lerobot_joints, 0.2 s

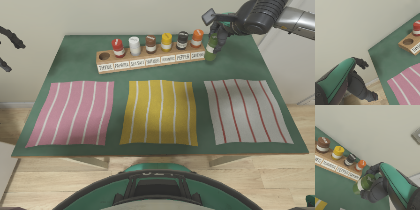R joints 81 62 -81 117 -138 66 -116, 546 -199 141, 14 -1 -99, 99 0 14, 37, tips 15 18 124, 24 70 126, 6 70 125, -10 43 56, -22 42 51. L joints 65 98 -63 111 76 -49 26, 470 455 157, 1 0 -100, -100 -8 -1, 84, tips 15 3 124, 23 -96 126, 7 -96 125, -10 -40 66, -21 -39 60. Torso joints 249. Base. Head 0 55. Camera 121 0 482, 47 0 -88, 0 -100 0
{"right_j1.pos": 81.2, "right_j2.pos": 61.8, "right_j3.pos": -80.6, "right_j4.pos": 117.4, "right_j5.pos": -138.2, "right_j6.pos": 66.0, "right_j7.pos": -116.2, "right_grip.pos": 38, "right_thumb_x.pos": 15.0, "right_thumb_y.pos": 18.2, "right_thumb_z.pos": 124.3, "right_index_x.pos": 23.9, "right_index_y.pos": 70.1, "right_index_z.pos": 125.5, "right_middle_x.pos": 6.1, "right_middle_y.pos": 69.6, "right_middle_z.pos": 125.4, "right_ring_x.pos": -10.1, "right_ring_y.pos": 43.4, "right_ring_z.pos": 55.7, "right_little_x.pos": -22.0, "right_little_y.pos": 41.8, "right_little_z.pos": 50.6, "left_j1.pos": 65.0, "left_j2.pos": 97.9, "left_j3.pos": -63.5, "left_j4.pos": 111.5, "left_j5.pos": 76.5, "left_j6.pos": -48.9, "left_j7.pos": 25.6, "left_grip.pos": 87, "left_thumb_x.pos": 14.7, "left_thumb_y.pos": 2.5, "left_thumb_z.pos": 124.5, "left_index_x.pos": 23.3, "left_index_y.pos": -96.2, "left_index_z.pos": 125.7, "left_middle_x.pos": 6.6, "left_middle_y.pos": -96.2, "left_middle_z.pos": 125.2, "left_ring_x.pos": -9.8, "left_ring_y.pos": -40.5, "left_ring_z.pos": 66.2, "left_little_x.pos": -21.0, "left_little_y.pos": -38.8, "left_little_z.pos": 59.7, "t1.pos": 248.8, "forward.pos": 0.0, "left.pos": 0.0, "turn_left.pos": 0.0, "pan.pos": 0.0, "tilt.pos": 55.1}

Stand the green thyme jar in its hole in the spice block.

{"right_j1.pos": 82.0, "right_j2.pos": 56.7, "right_j3.pos": -80.3, "right_j4.pos": 118.2, "right_j5.pos": -138.3, "right_j6.pos": 68.6, "right_j7.pos": -116.0, "right_grip.pos": 23, "right_thumb_x.pos": 16.2, "right_thumb_y.pos": 39.8, "right_thumb_z.pos": 119.4, "right_index_x.pos": 22.5, "right_index_y.pos": 60.8, "right_index_z.pos": 123.5, "right_middle_x.pos": 5.9, "right_middle_y.pos": 59.3, "right_middle_z.pos": 122.0, "right_ring_x.pos": -10.4, "right_ring_y.pos": 43.0, "right_ring_z.pos": 55.8, "right_little_x.pos": -21.4, "right_little_y.pos": 41.4, "right_little_z.pos": 50.9, "left_j1.pos": 65.1, "left_j2.pos": 98.0, "left_j3.pos": -63.4, "left_j4.pos": 111.5, "left_j5.pos": 76.6, "left_j6.pos": -48.8, "left_j7.pos": 25.6, "left_grip.pos": 87, "left_thumb_x.pos": 14.8, "left_thumb_y.pos": 2.5, "left_thumb_z.pos": 124.5, "left_index_x.pos": 23.2, "left_index_y.pos": -96.2, "left_index_z.pos": 125.7, "left_middle_x.pos": 6.6, "left_middle_y.pos": -96.4, "left_middle_z.pos": 125.2, "left_ring_x.pos": -9.8, "left_ring_y.pos": -40.5, "left_ring_z.pos": 66.3, "left_little_x.pos": -21.2, "left_little_y.pos": -39.3, "left_little_z.pos": 59.4, "t1.pos": 248.7, "forward.pos": 0.2, "left.pos": 0.0, "turn_left.pos": 0.0, "pan.pos": 0.0, "tilt.pos": 55.0}
